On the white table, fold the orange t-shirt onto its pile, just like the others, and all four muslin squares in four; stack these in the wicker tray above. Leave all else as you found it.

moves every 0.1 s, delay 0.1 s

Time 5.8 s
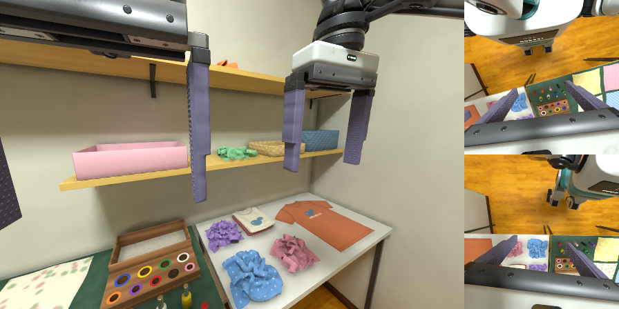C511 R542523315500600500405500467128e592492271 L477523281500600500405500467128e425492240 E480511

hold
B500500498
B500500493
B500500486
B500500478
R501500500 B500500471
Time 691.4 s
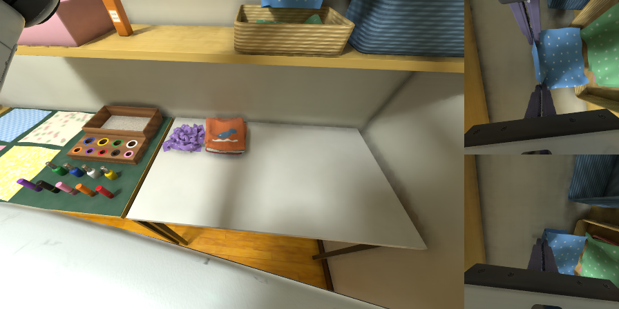C552 R557492393501525597497597475004e589519276 L526492397530525592497597474005e442505308 E514552

hold
hold
hold
hold
hold
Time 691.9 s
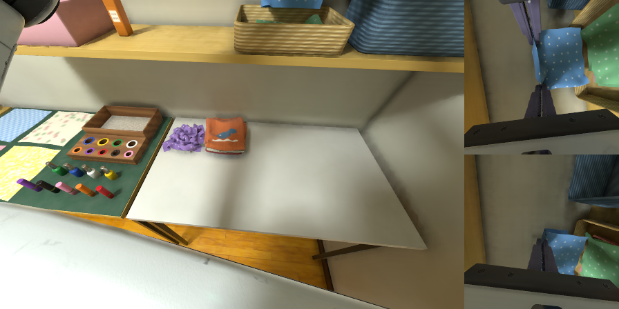C552 R557492393501525597497597475004e589519276 L526492397530525592497597474005e442505308 E514552

hold
hold
hold
hold
hold
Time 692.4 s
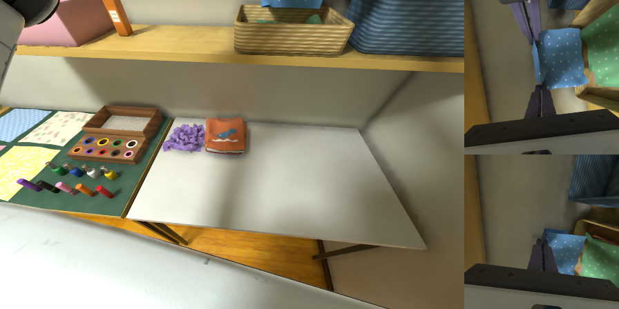C552 R557492393501525597497597475004e589519276 L526492397530525592497597474005e442505308 E514552

hold
hold
hold
hold
hold
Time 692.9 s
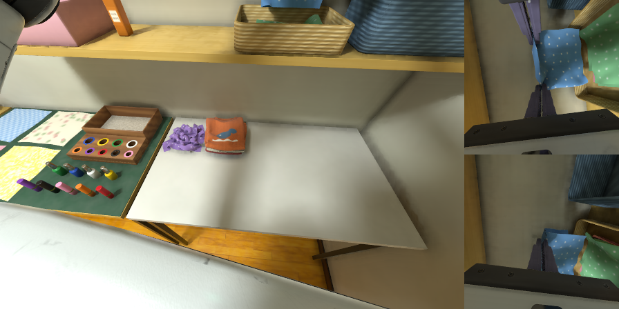C552 R557492393501525597497597475004e589519276 L526492397530525592497597474005e442505308 E514552

hold
hold
hold
hold
R500505501498500500500 L500505501499500500500
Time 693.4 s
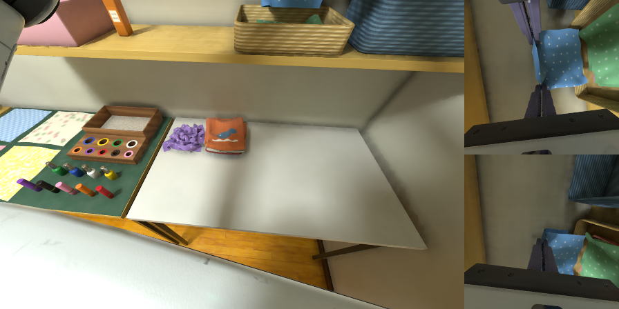C552 R557492393501525597497597475004e589519276 L526492397530525592497597474005e442505308 E514552

R500511501497500501500 L500511501497500501500
R500515501496500501500 L500515502496500501500
R500517501495500500500 L500516501495500501500
R500515499494500500500 L500515499494500501500
R499512496493500501500 L500512496493500500500
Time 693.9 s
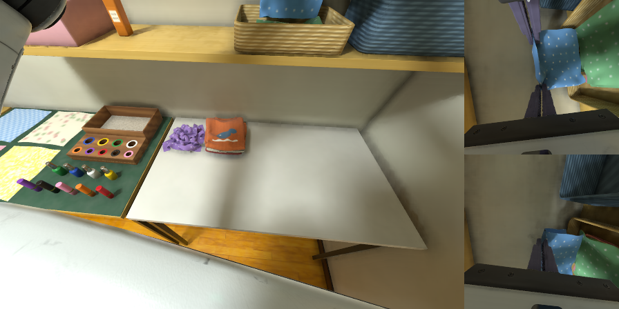C552 R557499393501532595496595468004e589520276 L526499397530532590496595468005e442506308 E514552

R499509491492500501500 L499509490492500500500
R499508486492500501500 L499508486492500501500
R499507484492500501500 L498508485492500501500
R499508485492500501500 L499509485491500501500
R498510486491500501500 L498509485491500501500
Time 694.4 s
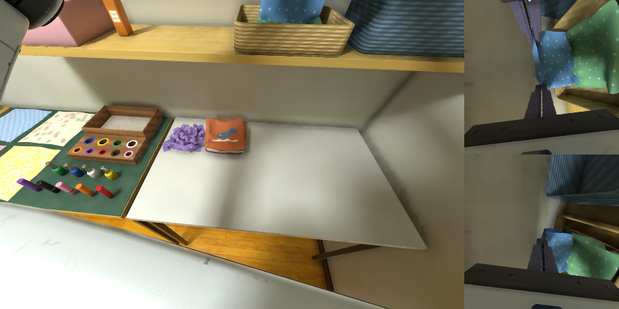C552 R557503388500544590495590456004e589518276 L525504392529544585495589455005e442505308 E514552

R498511486491500501500 L499510486492500501500
R498511487492500500500 L498511487492500501500
R499512488492500500500 L499512487492500501500
R499514488491500501500 L499513488492500501500
R499515488491500501500 L499515488491500501500
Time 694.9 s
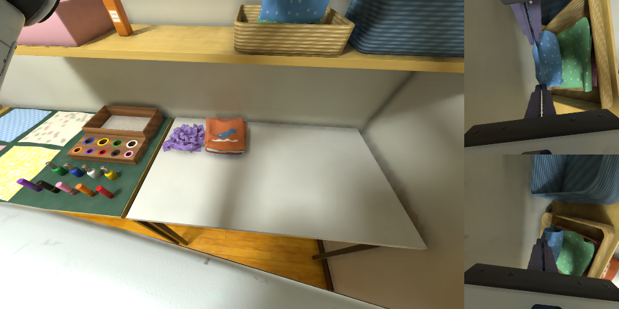C552 R556510379499559581493581441004e589517275 L524510383528558576493580441005e442504308 E514552

R499515489492500501500 L499515489491500501500
R499515490492500501500 L499515490492500501500
R499515490492500501500 L499516490492500501500
R499515491492500501500 L499515491493500501500
R499513493494500501500 L499512493494500501500
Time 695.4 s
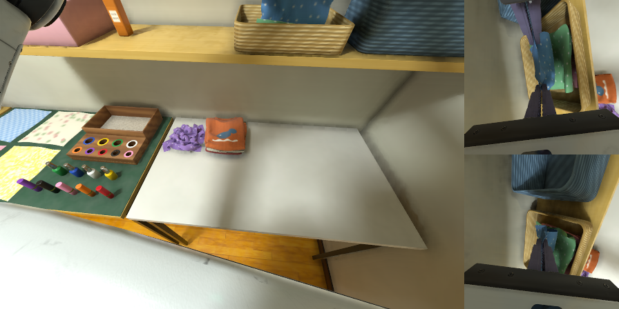C552 R555517374498569572492572431004e589517275 L524518378527569567492571430005e443505308 E514552

R499509495496500500500 L499509495496500501500
L500504497498500500500
L500501499499500500500
R500500500
hold
